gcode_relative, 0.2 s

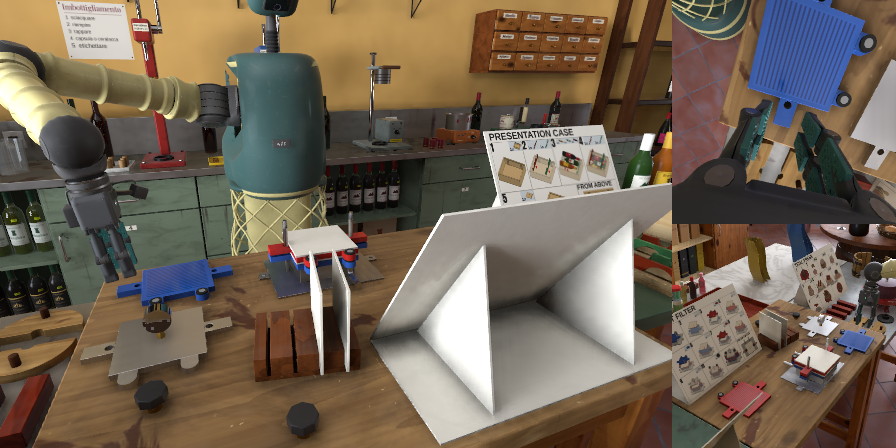R 763 -369 63, -3 10 -99, 98 20 -1, 41. Base. Camera 1468 -117 388, -91 22 -36, 23 97 0

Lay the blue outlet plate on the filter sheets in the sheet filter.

G91 G1 X0.2 Y-0.4 Z-7.2
